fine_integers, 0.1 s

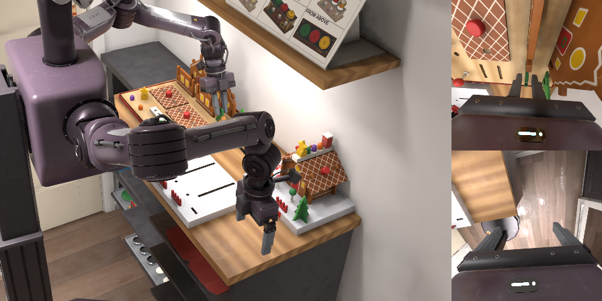R 363 -400 192, 0 0 -100, 0 -100 0, 110. L 619 260 68, 3 -34 -94, 100 9 0, 20. Base. Camera -205 -1249 1169, 40 70 -59, 89 -45 6
36299,-39978,19162,-31403,-3,34,11000,61887,25993,6834,19377,21111,-3348,1966,0,0,0

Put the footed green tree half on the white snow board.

36297,-39972,19168,-31407,0,18,11000,61874,25987,6818,19377,21106,-3338,0,6,3,0
